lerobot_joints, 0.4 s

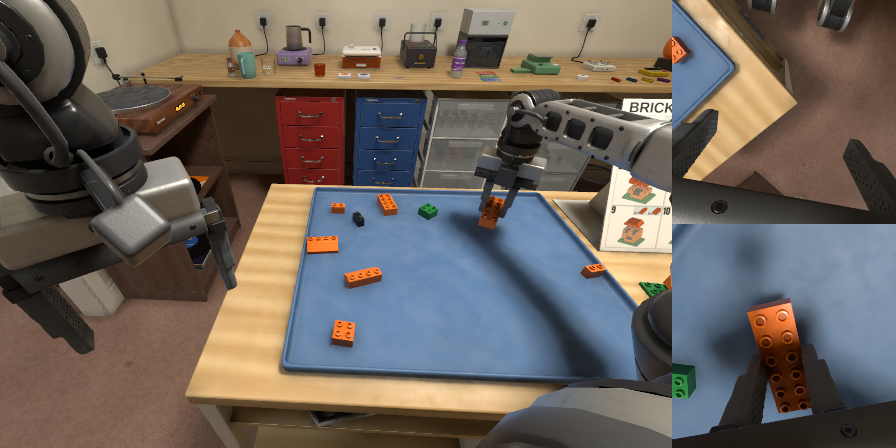R joints 58 82 -61 65 -93 86 47, 373 -621 843, 0 0 -100, -91 -42 0, 30. L joints 98 13 -76 105 -78 103 -86, 342 -9 997, 0 0 -100, 0 100 0, 110. Torso joints 340. Base. Camera 112 -47 1225, 65 -43 -62, -55 -84 0
{"right_j1.pos": 58.3, "right_j2.pos": 82.1, "right_j3.pos": -60.8, "right_j4.pos": 65.4, "right_j5.pos": -92.8, "right_j6.pos": 86.2, "right_j7.pos": 47.4, "right_grip.pos": 28, "left_j1.pos": 98.0, "left_j2.pos": 13.3, "left_j3.pos": -76.5, "left_j4.pos": 104.8, "left_j5.pos": -78.3, "left_j6.pos": 102.7, "left_j7.pos": -86.3, "left_grip.pos": 100, "t1.pos": 339.7, "forward.pos": 0.0, "left.pos": 0.0, "turn_left.pos": 0.0}

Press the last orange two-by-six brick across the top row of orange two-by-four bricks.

{"right_j1.pos": 59.9, "right_j2.pos": 100.1, "right_j3.pos": -71.4, "right_j4.pos": 73.4, "right_j5.pos": -82.0, "right_j6.pos": 80.9, "right_j7.pos": 59.9, "right_grip.pos": 0, "left_j1.pos": 98.0, "left_j2.pos": 13.3, "left_j3.pos": -76.4, "left_j4.pos": 104.8, "left_j5.pos": -78.3, "left_j6.pos": 102.7, "left_j7.pos": -86.3, "left_grip.pos": 100, "t1.pos": 339.3, "forward.pos": 0.0, "left.pos": 0.0, "turn_left.pos": 0.0}
